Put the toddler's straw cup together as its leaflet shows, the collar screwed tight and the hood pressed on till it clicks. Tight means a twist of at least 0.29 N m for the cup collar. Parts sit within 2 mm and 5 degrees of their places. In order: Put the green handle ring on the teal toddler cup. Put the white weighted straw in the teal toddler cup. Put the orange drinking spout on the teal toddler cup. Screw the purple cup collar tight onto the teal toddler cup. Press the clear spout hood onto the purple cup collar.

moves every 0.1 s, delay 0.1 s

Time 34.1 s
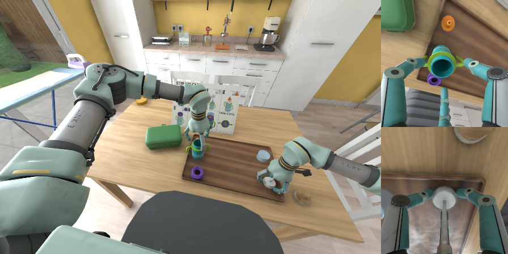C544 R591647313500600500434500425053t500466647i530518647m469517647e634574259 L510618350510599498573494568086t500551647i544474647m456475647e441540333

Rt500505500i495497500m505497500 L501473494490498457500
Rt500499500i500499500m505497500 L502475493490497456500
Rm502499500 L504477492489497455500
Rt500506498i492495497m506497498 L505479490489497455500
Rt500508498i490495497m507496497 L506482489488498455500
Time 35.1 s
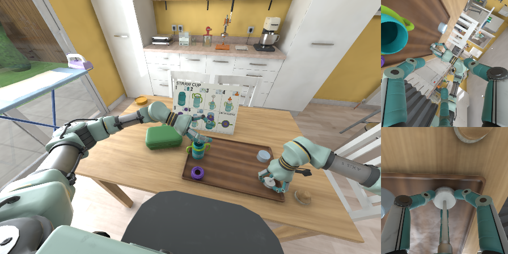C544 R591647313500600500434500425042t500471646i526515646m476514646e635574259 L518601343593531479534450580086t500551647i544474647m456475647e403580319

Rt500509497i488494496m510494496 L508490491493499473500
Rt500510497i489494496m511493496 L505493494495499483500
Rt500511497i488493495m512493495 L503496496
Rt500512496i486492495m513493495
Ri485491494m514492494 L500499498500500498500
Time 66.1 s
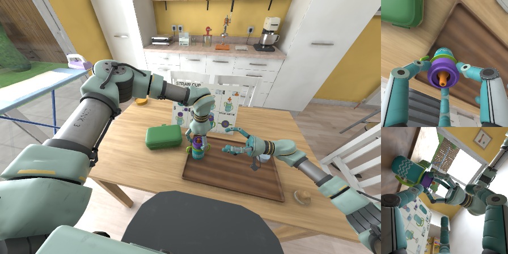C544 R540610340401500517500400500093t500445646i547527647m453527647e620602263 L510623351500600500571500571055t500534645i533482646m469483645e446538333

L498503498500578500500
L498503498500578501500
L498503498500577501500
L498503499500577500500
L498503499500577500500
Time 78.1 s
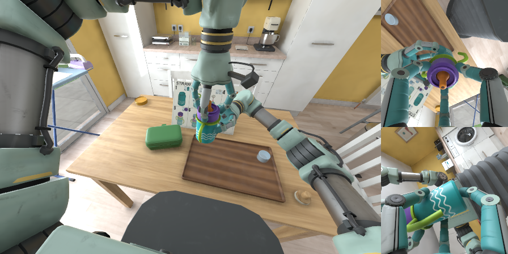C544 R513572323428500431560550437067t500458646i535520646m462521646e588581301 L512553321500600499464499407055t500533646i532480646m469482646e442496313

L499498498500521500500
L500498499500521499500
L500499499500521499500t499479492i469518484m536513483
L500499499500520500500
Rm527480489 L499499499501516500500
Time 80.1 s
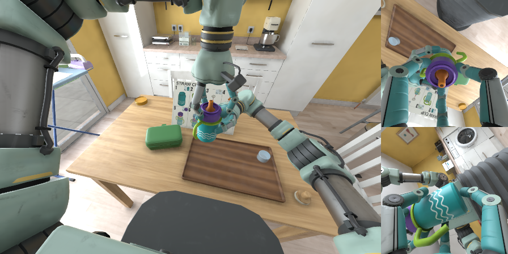C544 R513572323427500432559550436075t500455646i537522646m458525647e589581301 L512553321500600500435500424055t500532646i539485646m475477644e442496313

R508499509
R518500522502500498500m498501500 Lt499480493i462512485m530520484
R528501533504500496500m502499500 Lt499480492i462512484m529519484
R531503534506500494500 L500501499
R529504526506500493500 L499503500500499500500t499480492i462511484m529519484
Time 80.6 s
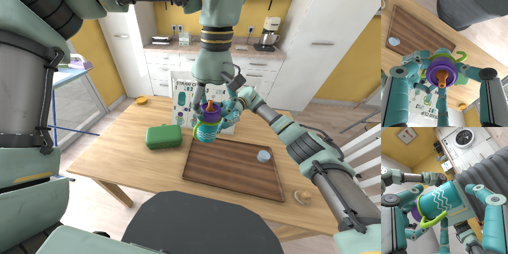C544 R518573330427503432560550438094t500445647i547527647m451528647e587576303 L512553321500600500434500424055t500533646i537484646m474479645e442497313

R526505517507500492500 L499505501
R523506511507500492500 L499505502t499479492m528519485
R522507509508500491500e487465509 L500506502500499500500
R523508509509502491500e491462507 L500507503
R526511507511502489500e494463504 L500513505500498500500e502505504
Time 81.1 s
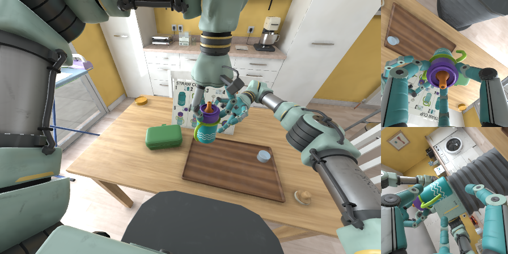C544 R528576338428516432565548442093t500445647i547527647m452527647e582563307 L511555322500600500435499424055t500533646i534481645m470481645e442498314

R528515503512501488500e496468502 L500520509500497500500e501514510
R530519501512499487500e497475501 L500526511500496500500e503512509
R532522500513499486500 L500530514501495500500e501522516
R540528500516499482500 L500541520501493500500t499479492i465513485m533517484e502529519
R548535499520499477500 L501554526501491499500e503539524
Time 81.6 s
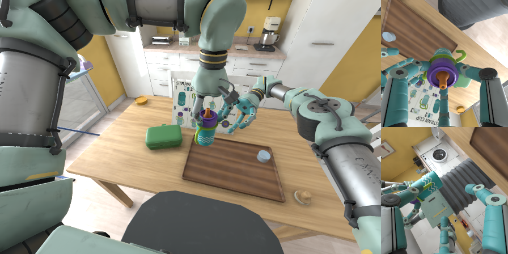C544 R538582341431534436571547448093t500445647i547527647m452527647e581551308 L512562326499600499438499421055t500533646i534481645m470481645e442501317

R556541500524499473500e543485480 L501567532500489499500
R560544501527500470500 L501574535500487499500
R562545502529500469500 L501576536500487500500
R563546503530500469500 L500578535501486500500
R563547503529500469500 L500579533501487500500
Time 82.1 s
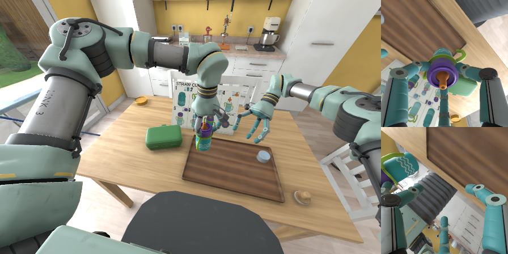C544 R561601342452575454587532462093t500445647i547527647m452527647e596546301 L512590339500600499451499413055t500532646i533480645m469481645e443517326

R563547504529500470500 L500579530501488500500
R562548504527500471500 L499574523501490500500
R561549504526500472500 L499564514
R553546503523499476500 L499547506
R543543501519499481500 L499530501
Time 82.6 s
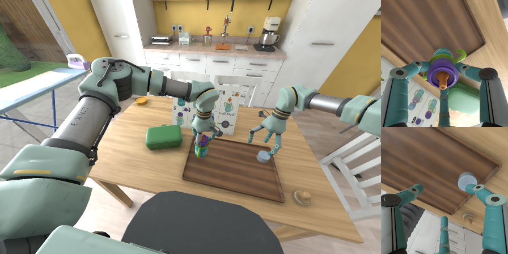C544 R587621345486598485595508469093t500445647i547527647m452527647e613544289 L512618349499600500464500407055t500532646i533480645m469481645e447536332

R528534500513499487500 L499516500
R515525499 L499507499500499499500
R506515500
hold
hold
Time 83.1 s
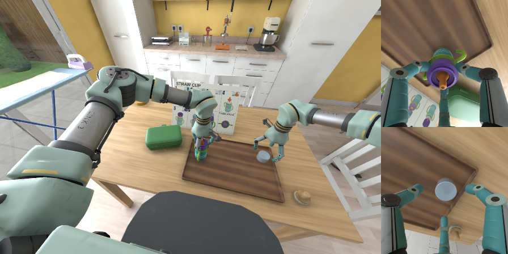C544 R596633346501600499595499470093t500445647i547527647m452527647e619549284 L512624349500600500465500406055t500532646i533480645m469481645e447542333

hold
hold
R499505499t500502500i498499500m502499500 L499500499t499483494i471513489m529514487
R500512498t500505500i496498500m504498500 L499501499t500493498i487505497m513506496
R500522498m505498500 Lt500501500i500499500m500500501
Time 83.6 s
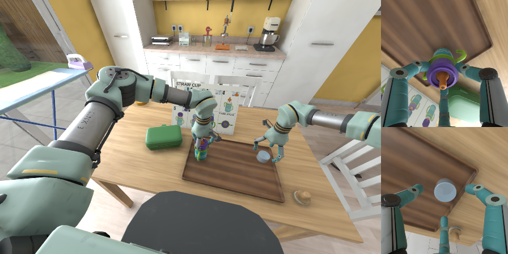C544 R597634346501600499595499470092t500446647i546527647m453527647e619549284 L512624349500600500465500406055t500532646i533480645m469481645e447542333

R500527498t500505500i496498500m504498500 Lt500502500i501499500m499499500
R500525498t500505500i496497500m504498500 Lt500503500i502499500m498499500
R499518499501500500500t500505500i496497500m504497500 L498500499t500504500i502498500m497499500
R499510499t500505500i496497500m504497500 L499493499t500513500i509495500m491495500
Rt500505500i496497500m504497500 L499483499i510495501m492496501
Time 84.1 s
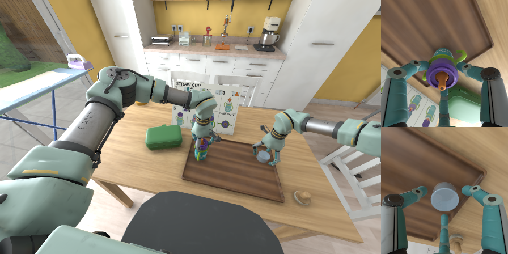C544 R597643346501600499595499470077t500454647i540523647m459524647e618555285 L512625349500600500465500406064t500537646i537478645m466479646e447542333

Rt500505500i495497500m504498500 L499464499t500509501i506497501
Rt500505500i495498500m505498500 L499447499i500501501
Rt500505500i495498500m505498500 L499438499
Rt500505500i495497500m504498500 L499439498
Rt500505500i495497500m504497500 L499452498i499501500
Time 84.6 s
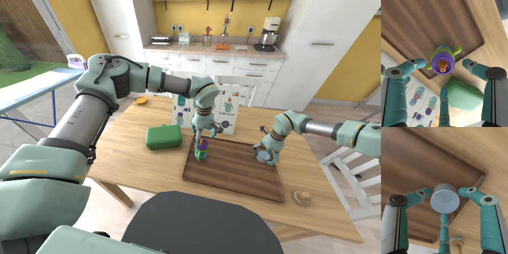C544 R597644346501600500595499470063t500462647i534520647m465520647e618556285 L512610349500600500465500406081t500548647i542475647m459476647e446534332

Rt500505500i495497500m504497500 L499466499
Rt500505500i495497500m504497500
Rt500499500i499499499m505498500
Rt500499500i500499499m505498500 L499496499
Rt500506498i492494497m506497498
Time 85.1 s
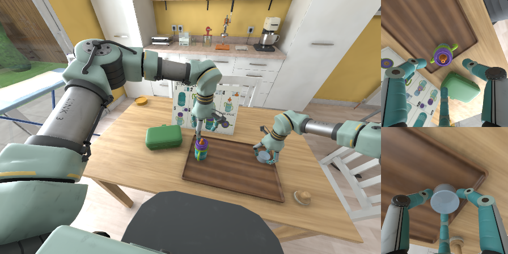C544 R597644346501600500595499470054t500465647i531518647m470517647e618556285 L512600349500600500465500406080t500548647i542476647m459476647e445526330

Rt500519494i477487491m519489492
Rt500529488i465481482m530482484
Rt500531486i463478478m533480480
hold
Ri465477479m534481480
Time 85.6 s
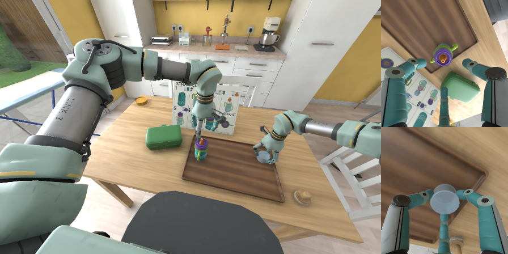C544 R597644346501600500595499470049t500468646i528518646m471516646e618556285 L512600349500600500465500406080t500548647i542476647m459476647e445526330

Rt500529487i465476479
hold
R500498499
hold
hold
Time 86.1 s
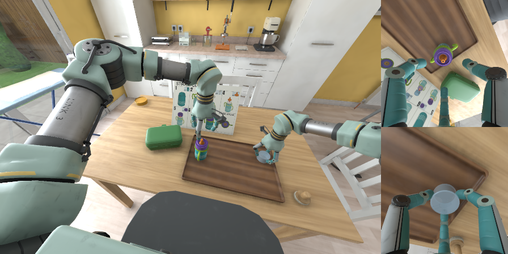C544 R597644346501600500595499470049t500468646i528518646m472516646e618556285 L512600349500600500465500406080t500548647i542476647m459476647e446526330

hold
R499491499 L492499499
R497482499 L483499498
R490467500 L466498498
R479455500 L449498497
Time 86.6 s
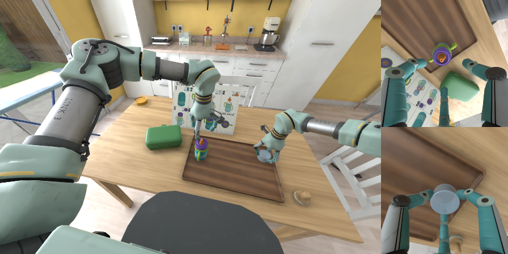C544 R597642346501600500595499470049t500468646i528518646m472516646e618555285 L510600349500600500465500406080t500548647i542476647m459476647e444526329

R460450501i466475479m534482481 L432498496
R442453502 L421499495
R428459502 L415498494
R422464503 L415499494
R420467503 L423499494
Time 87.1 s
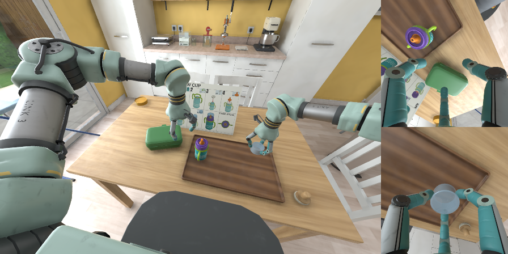C544 R580625347501600500595499470049t500468646i529517646m473516646e615545288 L484599348501600500465501406080t500548647i542476647m459476647e422525326

R419468502 L435499495
R419468502 L454499496
R419468502 L470499497
R419468502500500501500 L484499497
R419469502
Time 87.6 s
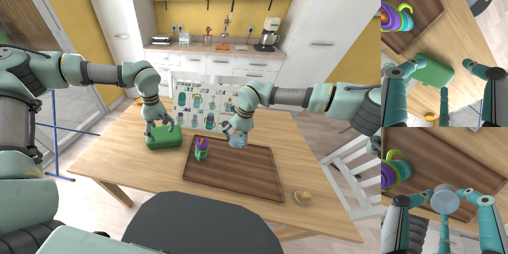C544 R550613348501600500595499470049t500468646i529517646m473516646e600538298 L464600347501600500465500406080t500548647i542476647m459476647e402526317

R419469502
R420471502
R428480502
R439491501m532480481
R460501500
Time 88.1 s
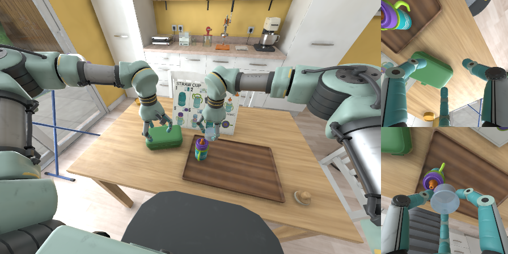C544 R520604350501600500595499470049t500468646i529517646m473516646e577532306 L462600347500600500465500406080t500548647i542476647m459476647e401526316

R478507499
R492507499
hold
hold
hold
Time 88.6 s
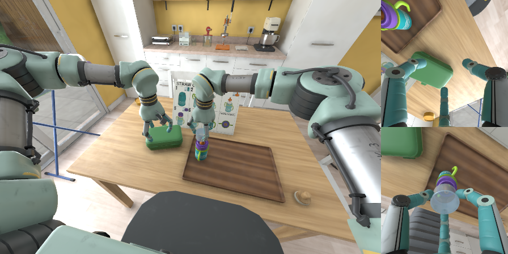C544 R512606350500600500595500470049t500468646i529517646m472516646e568534309 L463600347500600500465500406080t500548647i542476647m459476647e401526316

hold
hold
hold
R502499498 L502498499
R503500498
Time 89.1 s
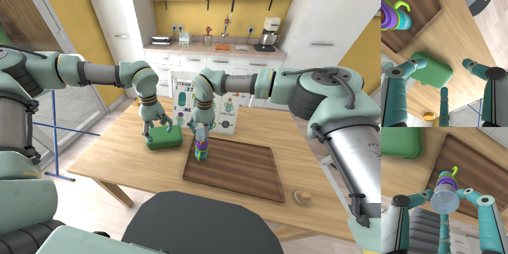C544 R512606350500600500595500470049t500468646i529517646m472516646e568534309 L463600347500600500465500406080t500548647i542476647m459476647e401526316

hold
hold
hold
hold
hold
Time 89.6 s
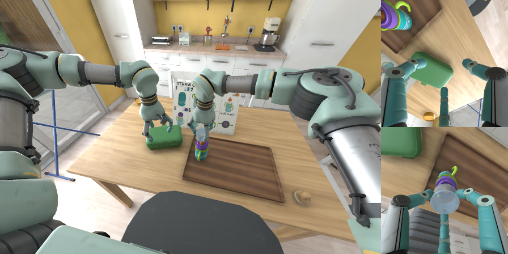C544 R513606350500600500595500470049t500468646i529517646m472516646e569534309 L463600347500600500465500406080t500548647i542476647m459476647e401526316

hold
hold
R503505499
R504512499
R504521499
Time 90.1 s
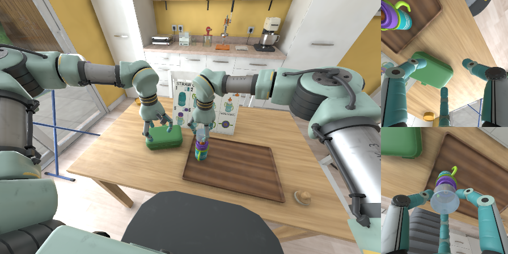C544 R513607350500600500595500470049t500468646i529517646m472516646e569534309 L463599347500600500465500406080t500548647i542476647m459476647e401526316

R503525499
R502522499
R501515498
hold
hold
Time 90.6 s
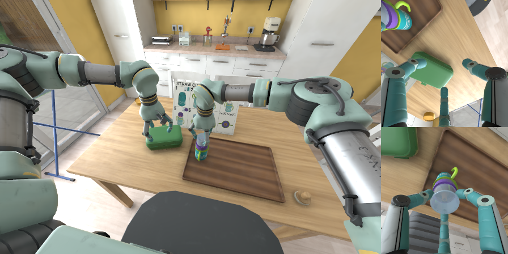C544 R514615350500600500595500470049t500468646i529517646m472516646e569539309 L463600347500600500465500406080t500548647i542476647m459476647e401526316

hold
R501499499
hold
hold
hold
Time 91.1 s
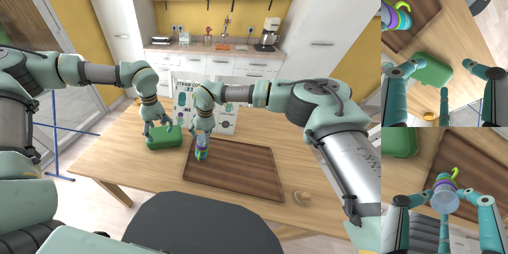C544 R514615350500600500595500470049t500468646i529517646m472516646e569540310 L463599347500600500465500406080t500548647i542476647m459476647e401526316

R501501498
R501504498
R501507498
R501509498
R501511498 L501499499
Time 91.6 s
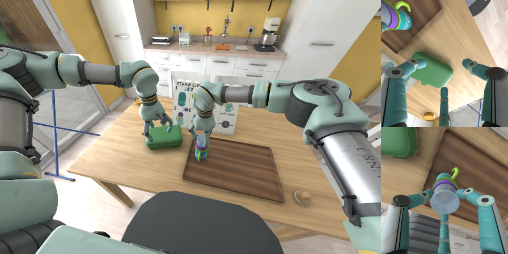C544 R514616350500600500595500470049t500468646i529517646m472516646e570540310 L463599347500600500465500406080t500548647i542476647m459476647e401526316

R501513499i466475479
hold
Ri464479479m533481481
R501507498
R501502498
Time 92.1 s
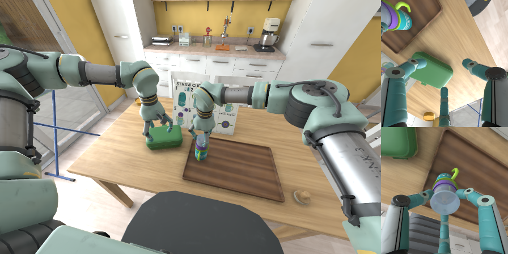C544 R514616351500600501595500470049t500468646i529518646m473516645e569541311 L463600347500600500465500406080t500548647i542476647m459476647e401526317

R501497498
R501494498
R501493498
R501493498
hold
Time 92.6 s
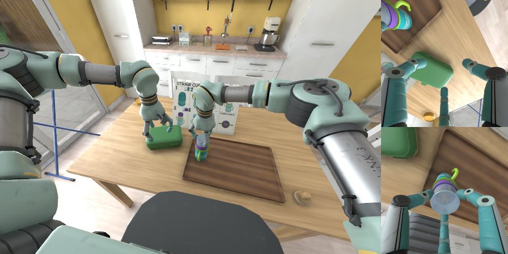C544 R514615350500600500595500470049t500468646i528518646m472516646e569540309 L463600347500600500465500406080t500548647i542476647m459476647e401526316

hold
R501497498
hold
L501499499
hold
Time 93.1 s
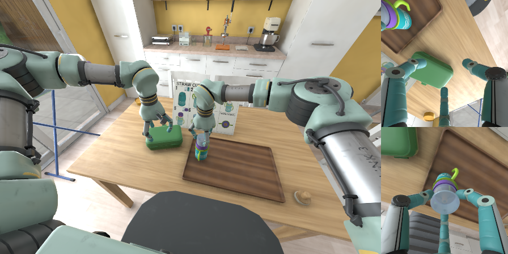C544 R514615350500600500595500470049t500468646i528518646m472516646e569539309 L463600347500600500465500406080t500548647i542476647m459476647e401526316

Rt500522491i472482486m527485487
R501501498t500508498i490493497m510495497
R501504499t500499500i501500500m499500500
Rt500498500i501501500m499501500
Rt500497500i502501500m498501500
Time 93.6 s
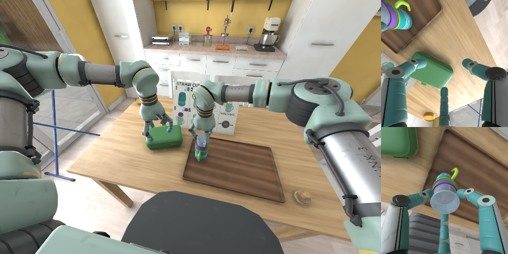C544 R514615350500600500595500470053t500466646i530519647m471517646e570540309 L463600347500600500465500406080t500548647i542476647m459476647e401526316

Rt500497500i503502500m497502500
R500499498t500487500i511506500m489507500
R500494498t500486500i512506500m487508500
R501486498m490506500
R501471498
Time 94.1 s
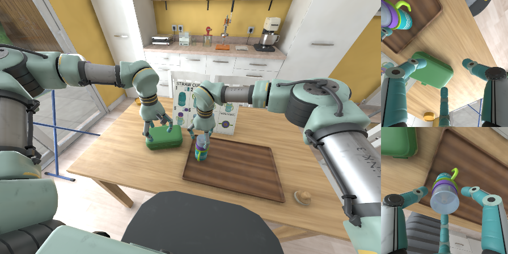C544 R514615350500600500595500470078t500453646i540525647m460524646e569540310 L463600347500600500465500406080t500548647i542476647m459476647e401526316

R503458496
R510445490i501500500
R518440483
R524446478
R525457477
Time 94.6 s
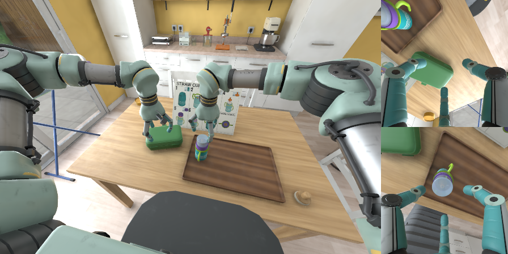C544 R517599347500600500595500470084t500450646i543525647m457525646e572530307 L463600347500600500465500406080t500548647i542476647m459476647e401526316

R521472480
R514483486
R508491492
hold
R502497497
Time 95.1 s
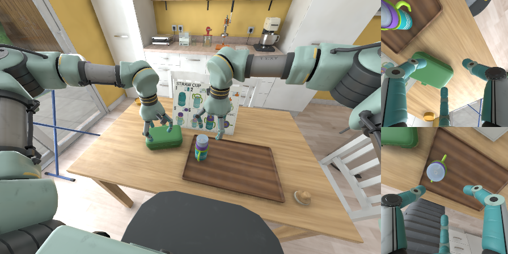C544 R523590342500600500595500470084t500450646i543525647m457525646e580522302 L463600347500600500465500406080t500548647i542476647m459476647e401526316

hold
hold
hold
hold
hold
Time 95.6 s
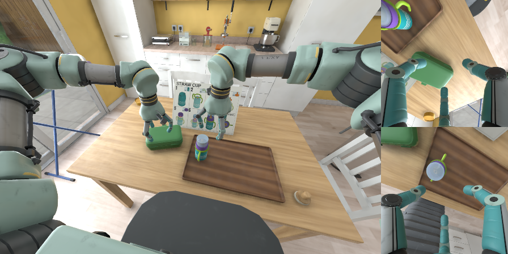C544 R523589341500600500595500470084t500450646i543525647m457525646e581522302 L463600347500600500465500406080t500548647i542476647m459476647e401526316

hold
hold
hold
hold
hold
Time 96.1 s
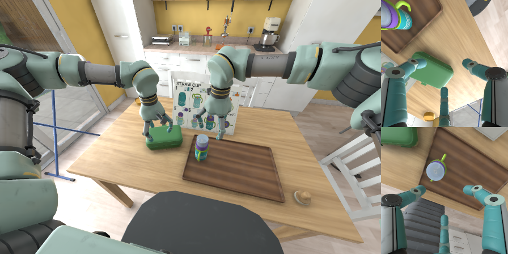C544 R523589341500600500595500470084t500450646i543525647m457525646e581522302 L463600347500600500465500406080t500548647i542476647m459476647e401526316

hold
hold
hold
hold
hold
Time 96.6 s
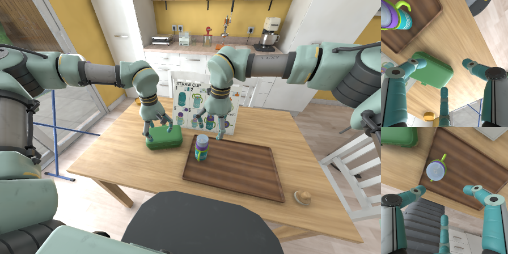C544 R523589341500600500595500470084t500450646i543525647m457525646e581522302 L463600347500600500465500406080t500548647i542476647m459476647e401526316

done
